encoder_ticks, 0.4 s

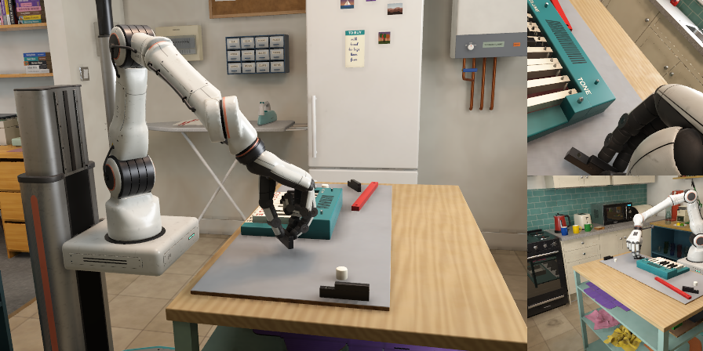R joints 37 9 109 25 64 -108, 546 -197 63, 0 0 -100, 86 51 0, 7, tips 21 52 176, 34 80 178, 9 81 178, -14 57 88, -30 57 79. Torso joints 409. Base. Camera 766 -1240 434, -24 94 -22, 97 24 -3
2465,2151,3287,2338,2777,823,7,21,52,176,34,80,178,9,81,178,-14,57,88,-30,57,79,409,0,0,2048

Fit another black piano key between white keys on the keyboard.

2403,2010,3349,2280,2662,1170,0,23,62,173,33,75,177,8,76,176,-15,58,82,-30,58,75,409,0,0,2048
